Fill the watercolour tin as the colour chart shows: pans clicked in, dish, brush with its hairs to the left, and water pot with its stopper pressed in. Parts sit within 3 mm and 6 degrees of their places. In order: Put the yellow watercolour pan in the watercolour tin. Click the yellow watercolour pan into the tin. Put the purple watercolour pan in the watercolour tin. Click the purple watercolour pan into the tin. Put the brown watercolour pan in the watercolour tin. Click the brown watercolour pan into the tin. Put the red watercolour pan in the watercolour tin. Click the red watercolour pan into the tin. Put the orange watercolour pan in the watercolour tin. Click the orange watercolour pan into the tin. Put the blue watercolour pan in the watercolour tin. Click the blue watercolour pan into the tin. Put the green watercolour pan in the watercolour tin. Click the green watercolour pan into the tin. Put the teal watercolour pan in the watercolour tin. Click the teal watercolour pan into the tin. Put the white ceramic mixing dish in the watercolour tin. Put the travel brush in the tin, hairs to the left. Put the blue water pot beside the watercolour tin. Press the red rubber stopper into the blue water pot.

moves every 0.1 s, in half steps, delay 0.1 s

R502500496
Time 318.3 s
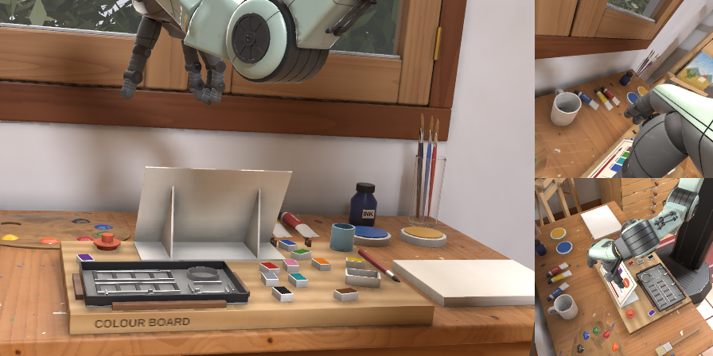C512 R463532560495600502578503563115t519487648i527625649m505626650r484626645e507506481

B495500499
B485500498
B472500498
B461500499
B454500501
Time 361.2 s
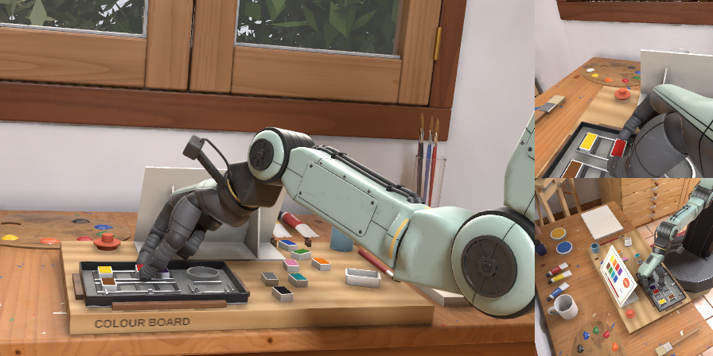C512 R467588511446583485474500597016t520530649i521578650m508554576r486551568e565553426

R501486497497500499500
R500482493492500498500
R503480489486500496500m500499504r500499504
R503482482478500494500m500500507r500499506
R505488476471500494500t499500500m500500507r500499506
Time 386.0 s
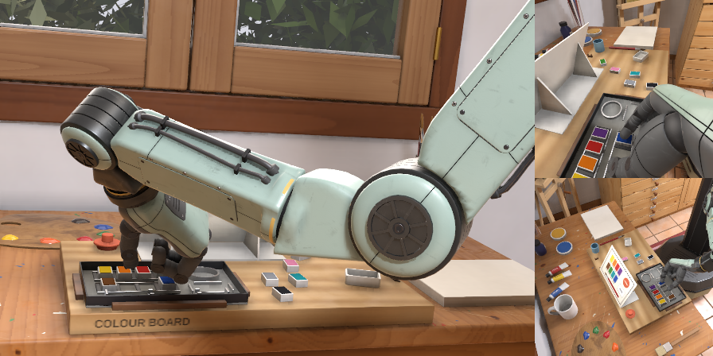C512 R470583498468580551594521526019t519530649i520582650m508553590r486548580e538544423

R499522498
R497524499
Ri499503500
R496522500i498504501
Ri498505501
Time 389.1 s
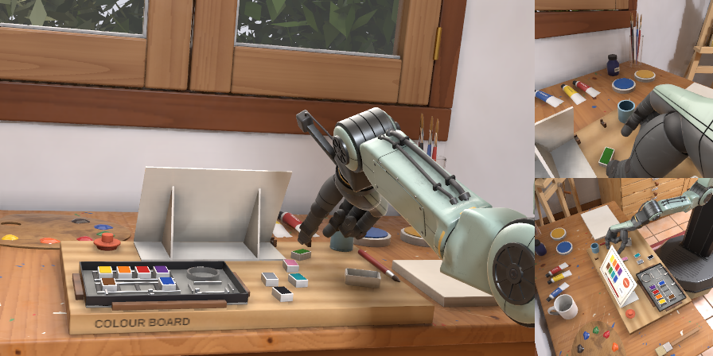C512 R528582548457582537565500576025t519526649i520587650m508553590r486548580e573554425

R481532511t500501500i500499500
R488522507t500505500i500496500
R495512503t500508500i501492500
R498508501t500511500i501490500
R498506501t500501500i500499500
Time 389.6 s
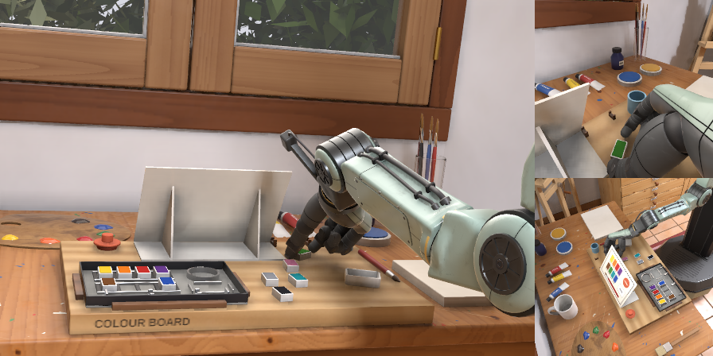C512 R524589551457582537566500575017t520531649i520582650m508553590r486548580e571553429

Rt500507498i500495499m500500498r500500499
Rt501512496i501490497m500499496r500500496
Rt501517496i502485497
Rm500500496r500500496
R499500498i502487497m500500496r500500497
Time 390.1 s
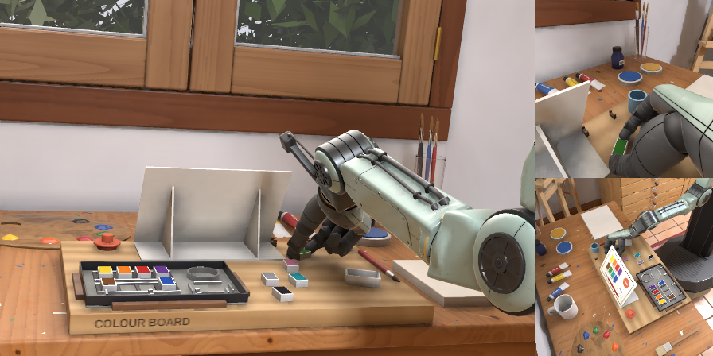C512 R524589552457582537566500575012t520534648i520578650m508552586r486548576e571553429

R495484496502498499500i502487496m500500496r500500497
R490464490502494499500t501512497i502489497m500500496r500501497
R468462468500484500500t501507498i501494498m500500496r500501497
R442470448500474500500t501505499i501495499m500500496r500501497
R428482435500468500500t501507498i501493498m500500496r500501497
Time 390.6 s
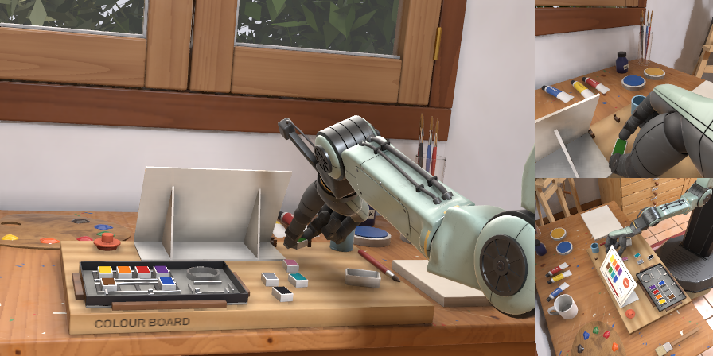C512 R520583548455582535561500579012t520535648i521579650m509553580r486549572e571553427

R421494430500462500500t501509498i501491498m500501497r500501497
R418500429498458501500t501510497i501490497r500501498
R420502428498454501500t501512497i501488497r500502499
R418500429501452502500t501513497i502487497
R418500429499454503500t501514496
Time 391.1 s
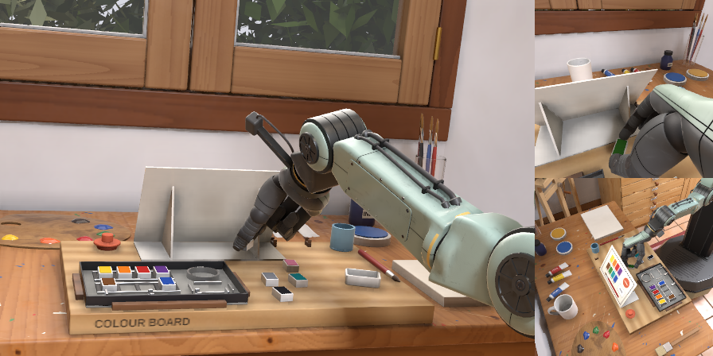C512 R498581529446583516529500596012t520535648i520578650m509553576r486551568e573555420

R417502428498454501500i502486496
R418502429499456503500
R421502435499460503500
R428504438498466501500
R437508446498474501500
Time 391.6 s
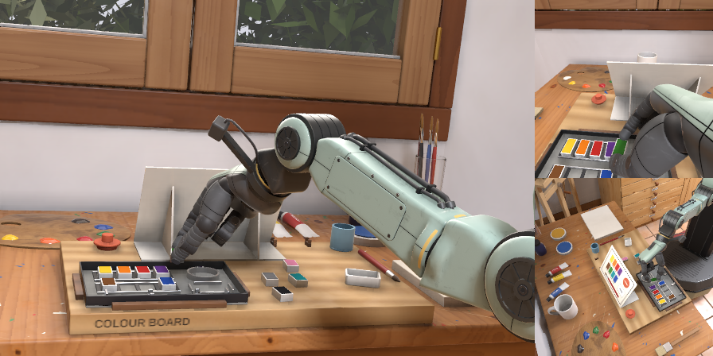C512 R476581509444582493488500599012t519535648i520578650m509554576r486552568e571555419

R450512457499480503500
R465516471499486503500
R480520481500492500500
R491514492t502512497i502489497m500501499r500500499
Rt501507499i501493499
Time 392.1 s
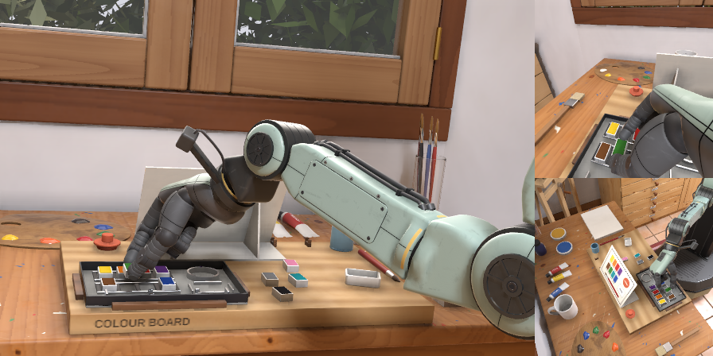C512 R464584498446582483471500596012t519535648i520578650m509554576r486552568e568554420

Rt501506499i500495499
Rm500500501r500499501
R499504498
R499508498500502500500
R501512497500504500500
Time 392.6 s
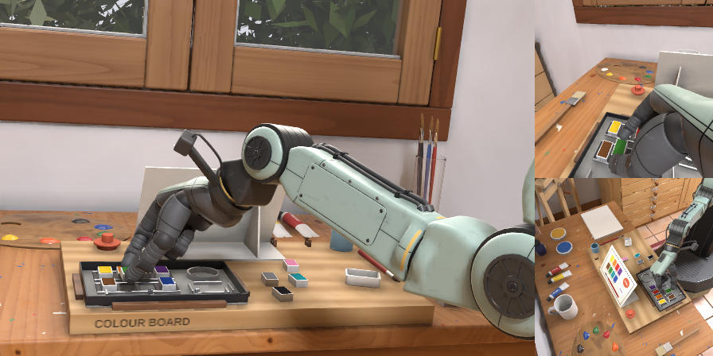C512 R464585497446582483471500596013t520534648i520579650m509554576r486551568e568554419

R501514497
R500514500t501505499i501495499
R500512500t500502500i500498500
R500510500t500499500i500501500
hold
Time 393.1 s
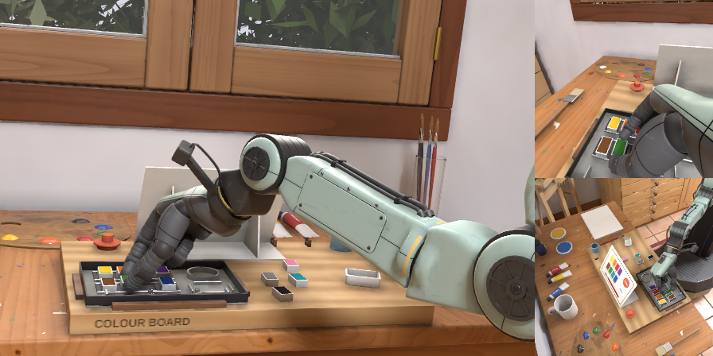C512 R464588497445582484473500596014t520534649i520579650m509554576r486551568e569555419

Rt500499500i500501500
Rt500499500i500501500
R500500500t500498500i500502500
R499492498i499503500
R501486497497500499500
R500482493492500498500t500499500i500501500m500499504r500499503
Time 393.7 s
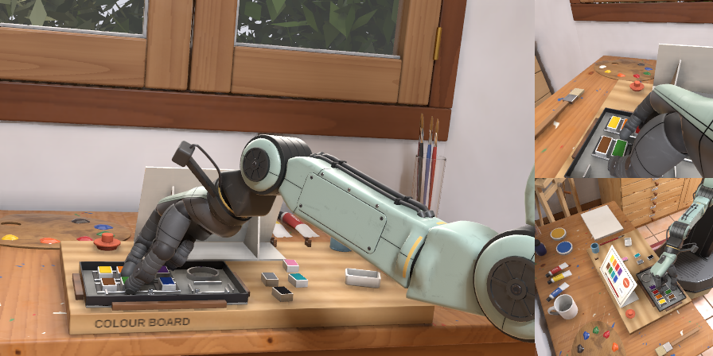C512 R464587497445582484473500596018t520531649i520582650m509554576r486551568e569555419

R503480489486500496500i500499500m500499507r500499506
R504484484478500494500i500499500m499500507r500499506
R507490480472500491500m499500504r500499507
R505496485480500493500m500500503r500499506
R501502490m500500503
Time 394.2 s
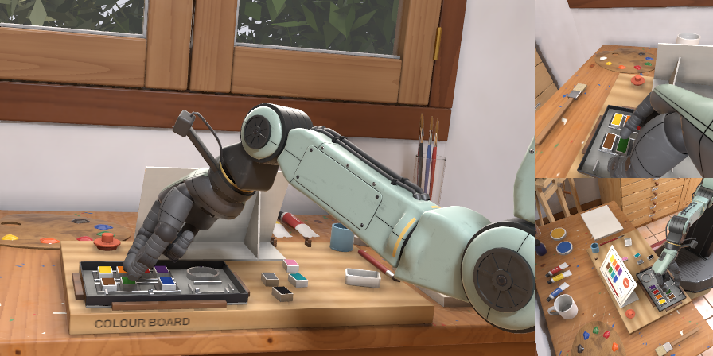C512 R465582493449581471474517595018t520530649i520582650m508553584r486550575e566554422

Rr500499502
R501502497m500500503
hold
Rm500500502
R499504498m500500502
R499508498
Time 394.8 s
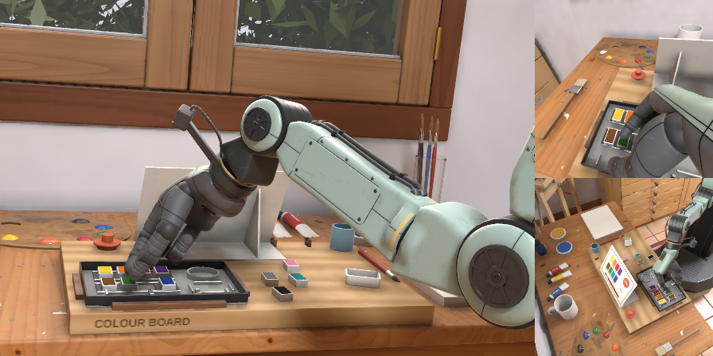C512 R466582492450580468474521594018t520530649i520582650m508553588r486548579e565553423

R499512498
R500516500
R500518500
R501520497
R501524495i499503500
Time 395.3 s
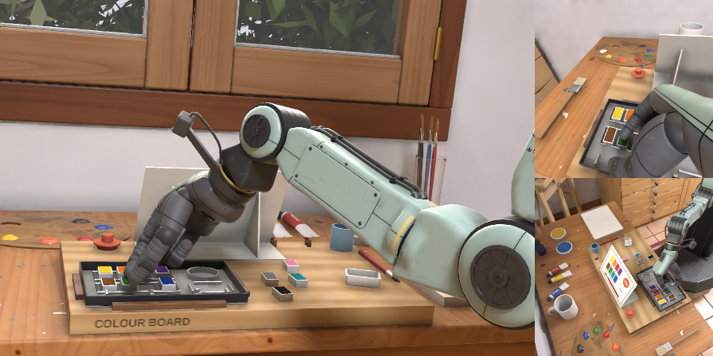C512 R465584492449580469474520594017t520530649i521580650m508553589r486548579e566553422

hold
Ri498505501
R501520495i498505501
Ri498506502
R503516494t500498500i497509502
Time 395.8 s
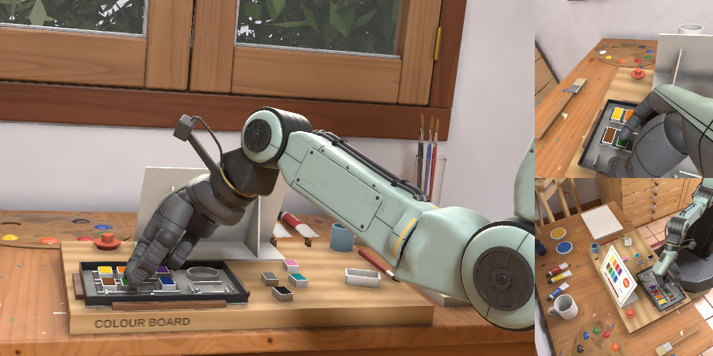C512 R465585493449580470474519595017t520530649i521579649m508553589r486548579e566554422

R513500499t500495500i497513501
R528484509i497513501
R558476529502498499500i497511500
R587478543507494500500i499500500
R599490549510494501500i501495499
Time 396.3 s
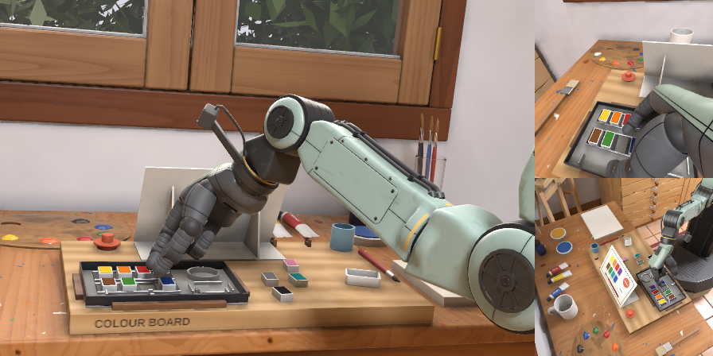C512 R475581497450581470472518594028t519526649i518593651m508553589r486548579e568554422

R602498550510494501500
R601502548512492500500i501496500
R601504548512492500500i500498500
R601502548512494500500
R596500547512494500500
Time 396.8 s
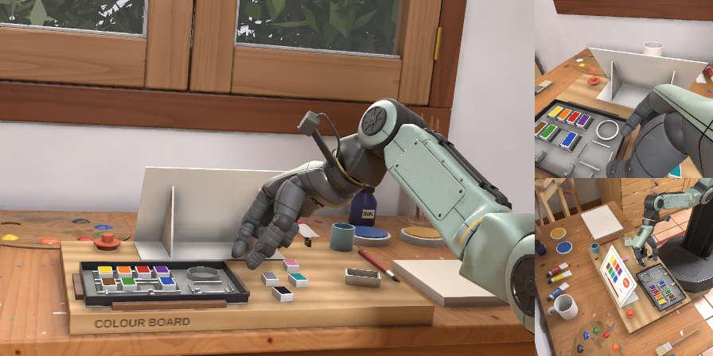C512 R504580511450583475466508594026t519525649i520587650m508553589r486548579e577555420

R586502541510496501500
R574502536507496500500
R557502527504498500500
R541502520
R524502509502498499500
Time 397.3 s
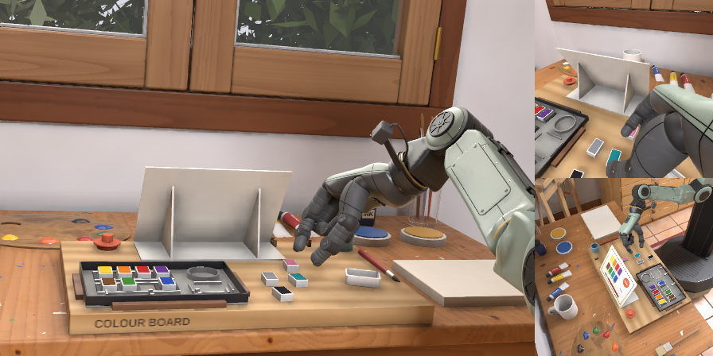C512 R525580522450584479463501593025t519525649i520587650m508553589r486548579e581555424

hold
hold
hold
hold
R499502498
R494512497
